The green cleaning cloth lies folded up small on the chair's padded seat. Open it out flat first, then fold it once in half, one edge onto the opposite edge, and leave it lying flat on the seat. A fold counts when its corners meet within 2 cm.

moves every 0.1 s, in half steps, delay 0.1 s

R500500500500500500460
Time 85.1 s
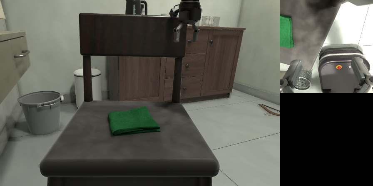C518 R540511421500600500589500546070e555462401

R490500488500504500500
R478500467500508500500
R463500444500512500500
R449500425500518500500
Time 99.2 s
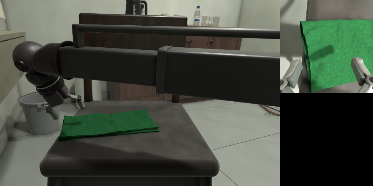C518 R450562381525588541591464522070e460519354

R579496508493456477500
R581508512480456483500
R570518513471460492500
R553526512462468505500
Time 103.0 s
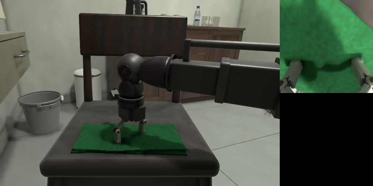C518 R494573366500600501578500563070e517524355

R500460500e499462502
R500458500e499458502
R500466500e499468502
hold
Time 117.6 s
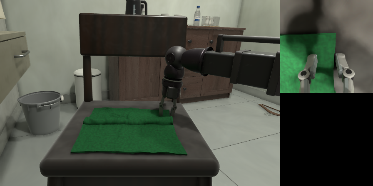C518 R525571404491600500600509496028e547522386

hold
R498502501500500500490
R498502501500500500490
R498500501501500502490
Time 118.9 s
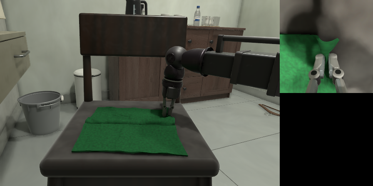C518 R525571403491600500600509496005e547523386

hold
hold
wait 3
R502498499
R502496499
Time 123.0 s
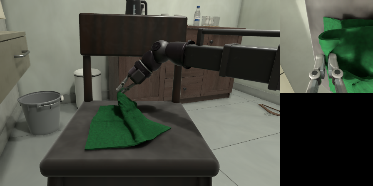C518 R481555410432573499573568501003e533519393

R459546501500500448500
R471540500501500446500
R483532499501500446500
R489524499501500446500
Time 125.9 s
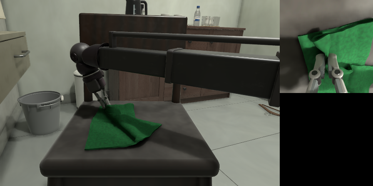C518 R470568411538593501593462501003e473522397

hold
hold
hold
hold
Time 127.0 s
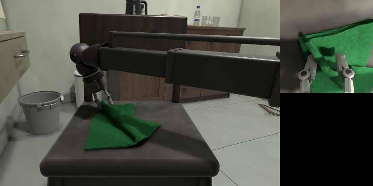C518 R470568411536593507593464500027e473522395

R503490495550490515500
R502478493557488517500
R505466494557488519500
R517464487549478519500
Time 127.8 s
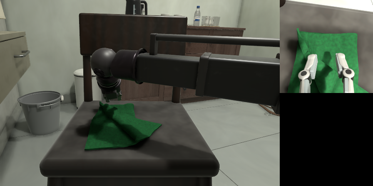C518 R480559404497575567597487519027e500523362

R586500452496438509500
R585504455495438506500
R583508455490438503500
R576516459484444496500
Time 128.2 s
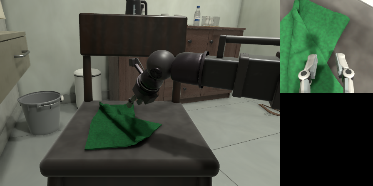C518 R501559392460576551575495566027e542522355

R569524464480448489500
R552524472482458487500
R538516479486470487500
R521510488491482492500
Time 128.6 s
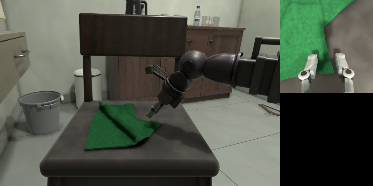C518 R513564386454585527550500587027e556522358

hold
hold
hold
hold
R497508503493492492500
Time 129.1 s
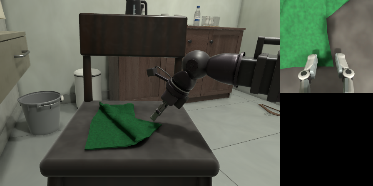C518 R514564385454586524548500588027e557522358

R493518504486482481500
R491522505482480474500
R490522503478480469500
R492520502477488463500
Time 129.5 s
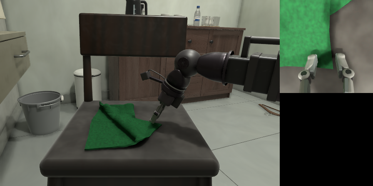C518 R513567386463592513539503592027e551522364

R495516504478496460500
R496510501481498464500
R496506501485498471500
R498502501493500483500
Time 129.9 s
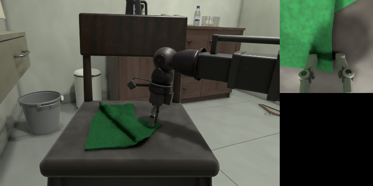C518 R511571386492599494534508594027e534522375

hold
hold
R501500502498500501472
hold
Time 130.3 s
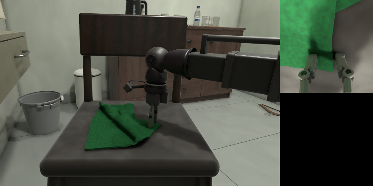C518 R511571386497600492535508593028e533522375

hold
R499500498
hold
hold
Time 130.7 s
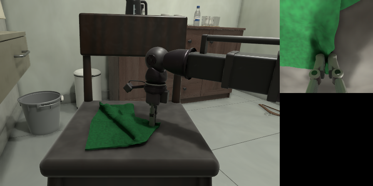C518 R511571386497600492535509593004e533523375

hold
hold
R500496500
R500486500e501486498
R502478499e501478498
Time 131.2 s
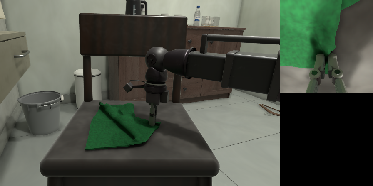C518 R511571386497600491535509593003e533522375

R502480499e502480499
hold
hold
hold
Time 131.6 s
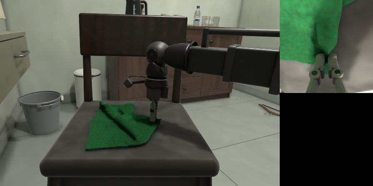C518 R512567386497600491535509593003e533519375

hold
R493496496491508511500
R487492491482514524500
R482486487476520534500
R479478483472524539500
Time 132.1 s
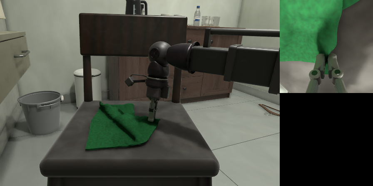C518 R510567385488598485539518590003e536519377

R471470479468528534500
R463466473464532527500
R456468469462536519500
R453470466462540513500
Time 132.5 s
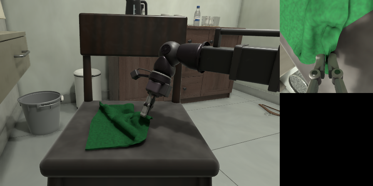C518 R504561381460587470548548573003e542519379

R447474459467544508500
R442480456476548503500
R438490451485552498500
R441502453492552494500
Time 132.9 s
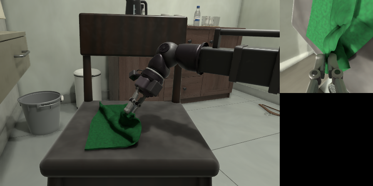C518 R492556372444576466564565541003e539519373

R441518455499548484500
R445530460504540472500
R453538468510530462500
R464540475513520451500
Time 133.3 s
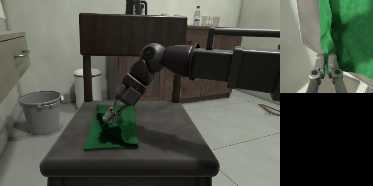C518 R479559362445582485581557514003e528519357

R477536484511510445500
R486528494509504443500
R491518496507500444500
R491510496507500444500
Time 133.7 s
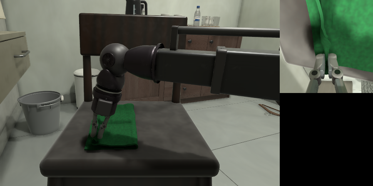C518 R473567358485599498598516509003e501519350

R491500496507500444500
R491488498505500444500
R491482498503500453500
R493482498504500463500
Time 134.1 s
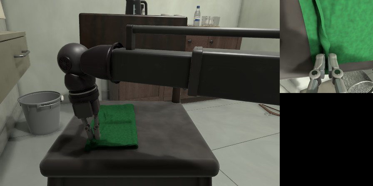C518 R471566357525597503596475509003e481519348

R498488499503500480500
R499496498500498494500
hold
R500500500
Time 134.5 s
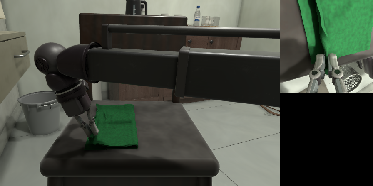C518 R470564357537593504592462509003e476519347

hold
R500506500
R500516500e500516500
R500522500e498522501
R500516500e498516501
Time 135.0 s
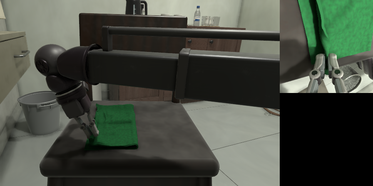C518 R470566357537593504592463509003e476520347

hold
hold
R500498500500500500526
hold
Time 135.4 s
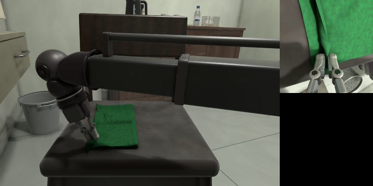C518 R470568357537593504592463509004e476522347

hold
hold
hold
hold
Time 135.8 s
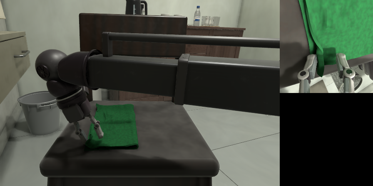C518 R470568357537593504592463509029e476522347

hold
hold
R499502496510498507500
R500504492522496512500
R501500489530494516500
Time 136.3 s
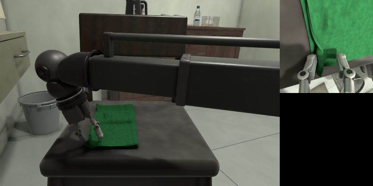C518 R470568356533594512594466508029e478522343

R500500492528494519500
R498500492522494525500
R496502493515496529500
R495502491509496533500
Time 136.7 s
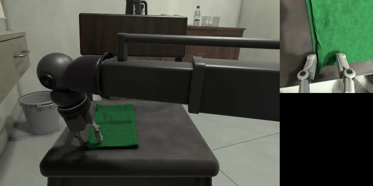C518 R470568355518594528598480507029e485522335

R494500493507494531500
R488498495502496522500
R478500496499498513500
R472502498
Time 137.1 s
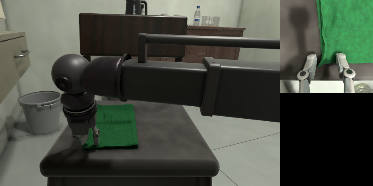C518 R467568353498595532600499509029e493522331

R474502497
R485500498498500501500
hold
hold
